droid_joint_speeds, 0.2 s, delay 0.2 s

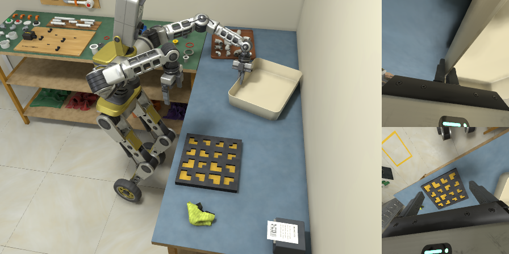R joints 147 37 -119 93 -46 98 -132, 389 -188 342, 0 0 -100, 0 100 0, 110. L joints 101 50 -123 60 -45 70 84, 535 348 48, 4 -42 -91, 100 -2 5, 5. Torso joints 357. Base. Camera 924 -1141 1292, -29 62 -73, 91 41 -2

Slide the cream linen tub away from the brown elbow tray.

[-0.01, -0.01, 0.00, -0.01, 0.00, 0.00, 0.00, 0.00, -0.07, -0.18, 0.03, -0.18, 0.07, -0.14, 0.37, 1.00, 0.000, 0.002, 0.001, 0.00]
